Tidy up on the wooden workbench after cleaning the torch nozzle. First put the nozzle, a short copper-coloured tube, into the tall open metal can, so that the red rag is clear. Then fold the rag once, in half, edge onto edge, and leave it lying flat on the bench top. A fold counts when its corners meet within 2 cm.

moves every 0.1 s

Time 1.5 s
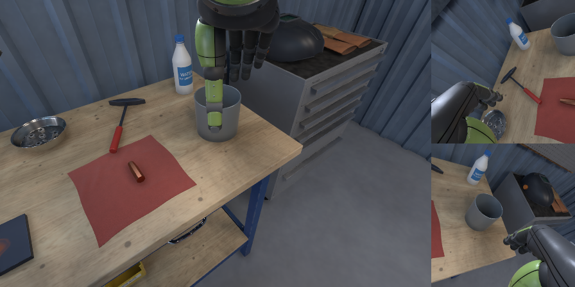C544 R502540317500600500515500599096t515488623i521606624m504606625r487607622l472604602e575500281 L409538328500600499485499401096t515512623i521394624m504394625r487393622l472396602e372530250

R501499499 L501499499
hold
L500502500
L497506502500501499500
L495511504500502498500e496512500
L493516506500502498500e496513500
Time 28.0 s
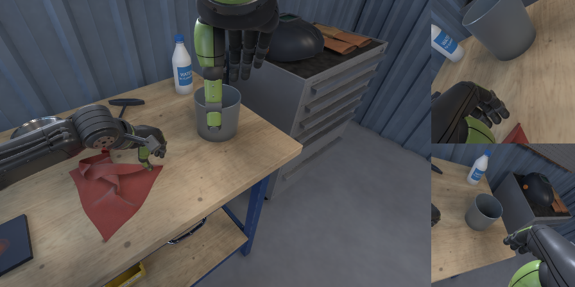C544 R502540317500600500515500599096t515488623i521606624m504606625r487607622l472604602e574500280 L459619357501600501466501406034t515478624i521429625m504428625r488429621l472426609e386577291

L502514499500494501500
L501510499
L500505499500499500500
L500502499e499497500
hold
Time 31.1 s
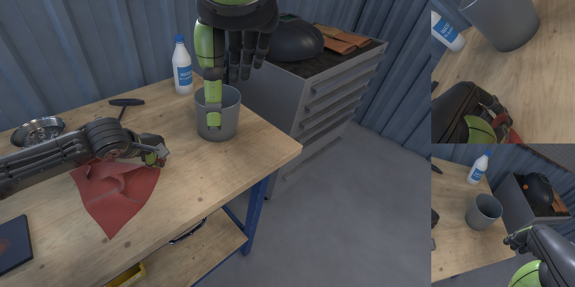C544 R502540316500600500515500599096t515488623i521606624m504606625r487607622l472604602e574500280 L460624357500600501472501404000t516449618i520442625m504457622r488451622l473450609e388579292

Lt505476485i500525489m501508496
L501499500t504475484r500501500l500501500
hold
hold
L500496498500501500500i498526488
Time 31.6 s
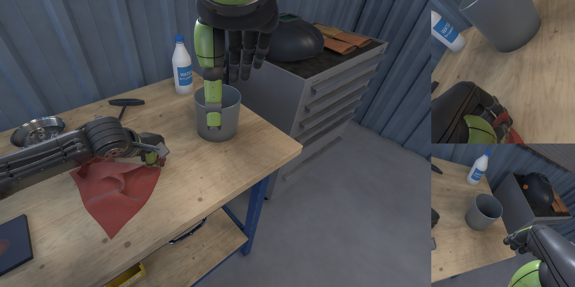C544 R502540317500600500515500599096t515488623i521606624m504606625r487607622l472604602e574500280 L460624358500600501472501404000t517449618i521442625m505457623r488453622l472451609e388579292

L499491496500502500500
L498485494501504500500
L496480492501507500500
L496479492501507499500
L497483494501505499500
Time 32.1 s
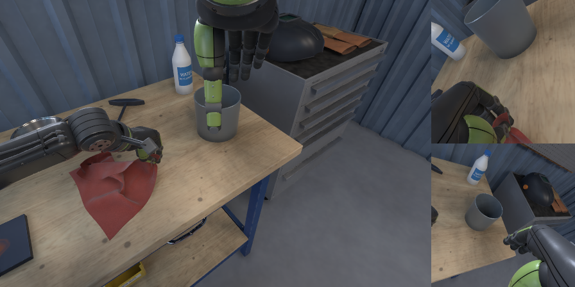C544 R502540316500600500515500599096t515488623i521606624m504606625r487607622l472604602e574500281 L458617355501600502463502407000t517449618i523442626m505456624r488453622l472451609e384575289

L499489495500504500500
hold
L501498499
hold
hold
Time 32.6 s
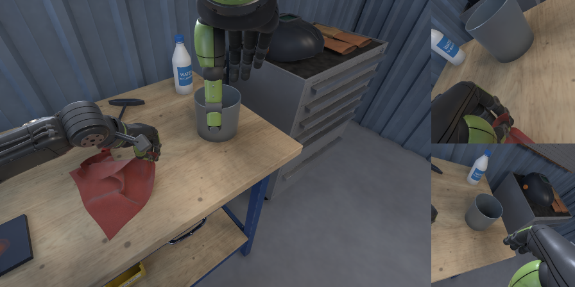C544 R502540317500600500515500599096t515488623i521606624m504606625r487607622l472604602e574500280 L457614354501600502460502408000t517449618i523442626m505456624r488453622l472451609e383574288

L499495495500501500500
L496490489501504499500
L491483480501508499500
L488478471501511499500
L485479464502513499500
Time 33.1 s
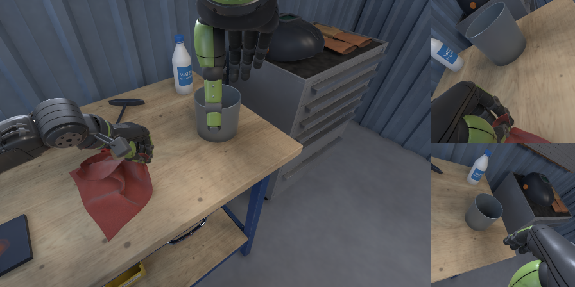C544 R502540316500600500515500599096t515488623i521606624m504606625r487607622l472604602e574500280 L454608346503600503451504413000t517449618i523442626m505456624r488453622l472451609e377568281

L484485459502515499500
L483495456501516499500
L484505455501515499500t504475484
L486516458501515499500
L488524462501515499500
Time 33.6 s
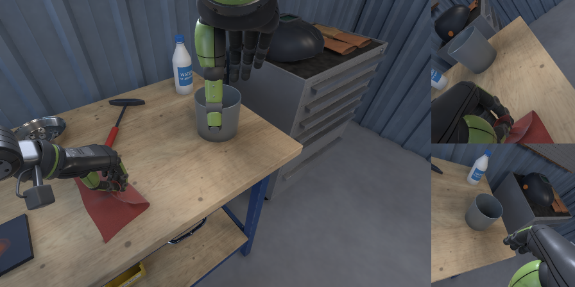C544 R502540317500600500515500599096t515488623i521606624m504606625r487607622l472604602e575500281 L445608324506600505428508431000t517449618i523442626m505456624r488453622l472451609e368553255

L491530469501514499500
L494531476501513499500
L496524484501510499500
L498515490500506500500
L500507495
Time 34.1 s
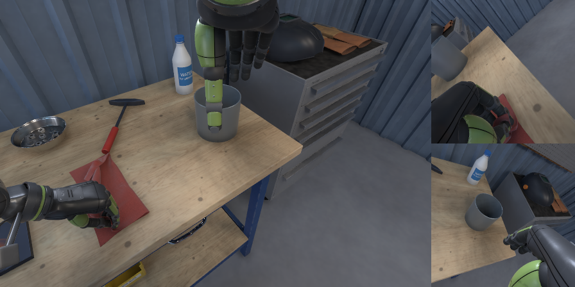C544 R502540317500600500515500599096t515488623i521606624m504606625r487607622l472604602e575500281 L441621312509599505416510447000t517448618i523442626m505456624r488453622l472451609e368547248

L502501498500501500500
hold
hold
hold
L499499496500501501500e500502496
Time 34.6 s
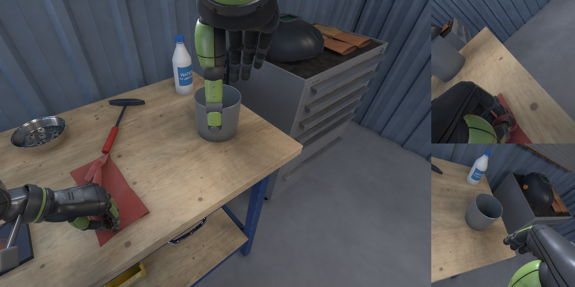C544 R502540317500600500515500599096t515488623i521606624m504606625r487607622l472604602e575500281 L441622312509599505415510448000t517448618i523442626m505456624r488453622l472451609e368547248

L497499494500502501500
L497498492499502501500
L498499492499502501500
L499499495
L500499498500501500500
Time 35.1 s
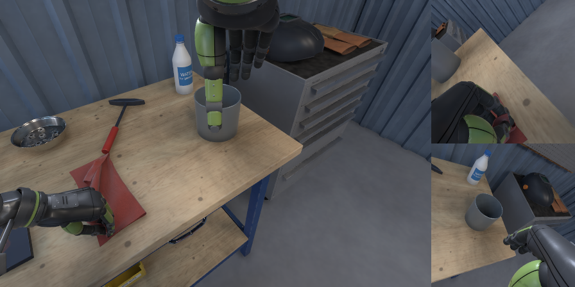C544 R502540317500600500515500599096t515488623i521606624m504606625r487607622l472604602e575500281 L439622309508600504414509450000t517448618i523442626m505456624r488453622l472451609e368546245

hold
hold
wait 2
L503499501
L505499503
L508499504
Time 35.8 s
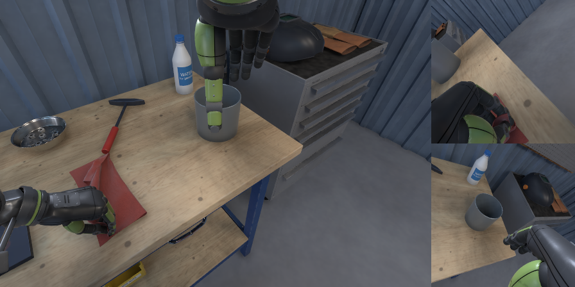C544 R502540317500600500515500599096t515488623i521606624m504606625r487607622l472604602e575500281 L440622310508600504413509451000t517448618i523442626m505456624r488453622l472451609e368547247

L510499506
L509499505
L506499503
L503499501
hold
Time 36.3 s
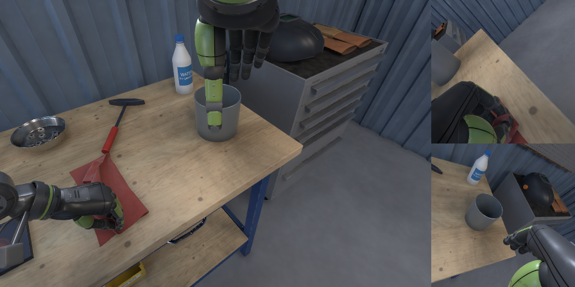C544 R502540317500600500515500599096t515488623i521606624m504606625r487607622l472604602e575500281 L443622312508600504413509451000t517448618i523442626m505456624r488453622l472451609e368550250

hold
L502498499t503476485
L502497499t501487493i497517493m500501498r499494501l499494501
L501497499t499510503i498500498m499489501r499486501l498487501
L501497499500500501500t498527506i498489500m499477502r499478500l500480500
L501495499499500502500t498531506i499488499l500485500
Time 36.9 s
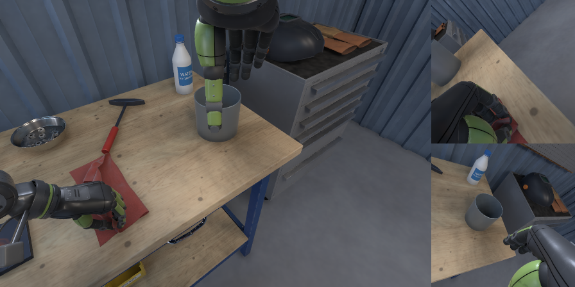C544 R502540317500600500515500599096t515488623i521606624m504606625r487607622l472604602e575500281 L444621312507600504413508451006t516461622i521437625m504443625r487437622l471436610e368550250

L502493500497500505500t497532505i499488500m500480501r501489499l501488499
L501490502495501508500t499511501i500495500m500490500r501495499l501494499
L498488506494501511500t500501500i500499500m500496500
L493490511494500511500r500499500
L490494515494500510500i500501500l500499500
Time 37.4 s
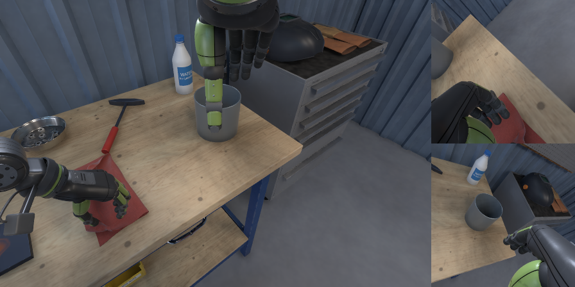C544 R502540317500600500515500599096t515488623i521606624m504606625r487607622l472604602e575500281 L441616316490599494413488452033t515478624i521429625m504429625r487429621l472428609e368555257

L488496517495500510500
L488497516495500509500
L491498512496501507500
L494499507498501505500
L497499503
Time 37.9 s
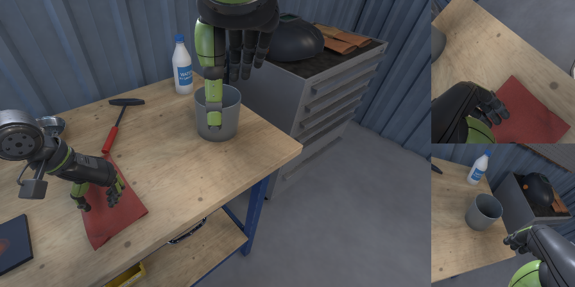C544 R502540317500600500515500599096t515488623i521606624m504606625r487607622l472604602e575500281 L435616322477596487415474454033t515477624i521430625m504430625r487429622l472427609e371561267

hold
hold
hold
L497494504501499499500
L492488509502497498500
L484482518503495496500
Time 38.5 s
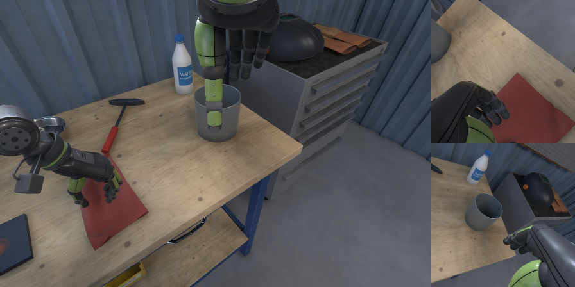C544 R502540317500600500515500599096t515488623i521606624m504606625r487607622l472604602e575500281 L433614325479597488416476452033t515477624i521430625m504430625r487429622l472427609e371560266

L477480525503494495500
L473483530504494494500
L471489532505494494500
L471494533504494494500
L472495531504494495500
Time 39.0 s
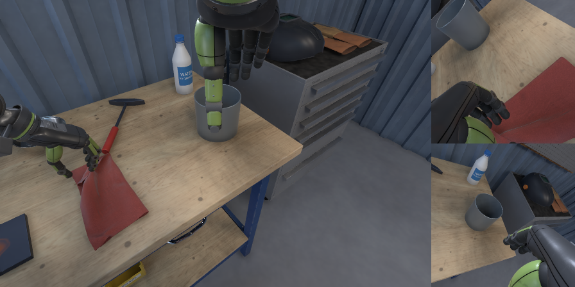C544 R502540317500600500515500599096t515488623i521606624m504606625r487607622l472604602e575500281 L418607342491599493420489441033t515477624i521430625m504430625r487429622l472427609e371559265

L479496524503495496500
L487497515502497498500
L494498506502498499500
L499498501501499500500
hold
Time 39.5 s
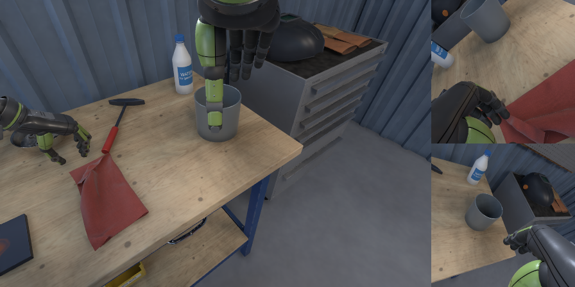C544 R502540317500600500515500599096t515488623i521606624m504606625r487607622l472604602e575500280 L412606350496600496423494436033t515477624i521430625m504430625r487429622l472427609e371560267

L501499499
hold
hold
L500500497500503500500
L500501496501507499500
L498502494501512499500
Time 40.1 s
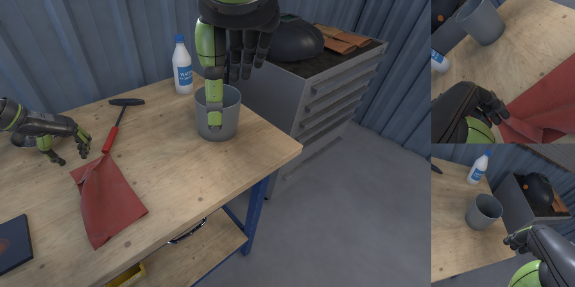C544 R502540317500600500515500599096t515488623i521606624m504606625r487607622l472604602e575500281 L411607349497600497419495442033t515477624i521430625m504430625r487429622l472427609e371561267

L497504492501516499500
L497505492501519498500
L497505491500521498500
L497506491500521498500
L497507492501520498500
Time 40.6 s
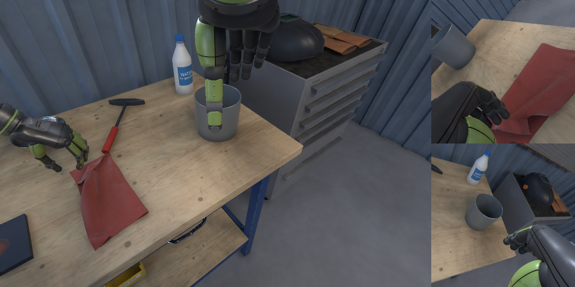C544 R502540317500600500515500599096t515488623i521606624m504606625r487607622l472604602e575500281 L409611345500600499403499476033t515477624i521430625m504430625r487429622l472427609e372563269

L497509492501520498500
L498513492501518499500
L499515494500511500500
L500516497500504500500
L500515499
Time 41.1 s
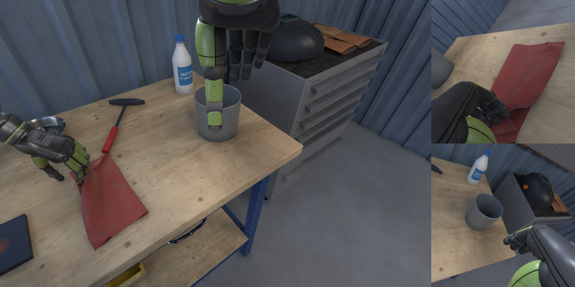C544 R502540317500600500515500599096t515488623i521606624m504606625r487607622l472604602e575500280 L408619343501600500400501497033t515477624i521430625m504430625r487429622l472427609e373566272

L500513499e501501502
L501509499e500498500
L501505499
L501502499
hold
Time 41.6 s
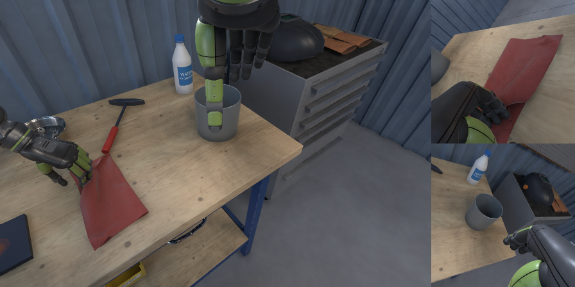C544 R502540317500600500515500599096t515488623i521606624m504606625r487607622l472604602e575500281 L408623343501600500400501497033t515477624i521430625m504430625r487429622l472427609e374566273

hold
hold
L501498499500500496500
L500498499500500492500
L499498499501500489500
L499498499501500487500
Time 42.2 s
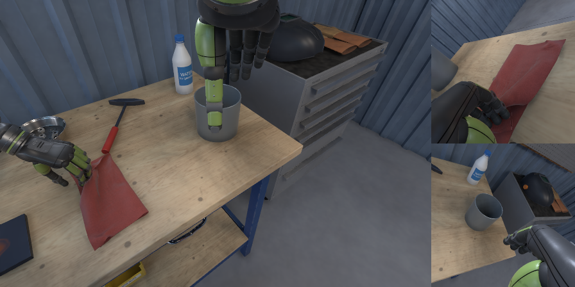C544 R502540317500600500515500599096t515488623i521606624m504606625r487607622l472604602e575500281 L408623343515599500401515497033t515477624i521430625m504430625r487429622l472427609e374567272

L500498499500500488500
L501498499500500491500
L501498500
L501498499500500499500
hold
hold
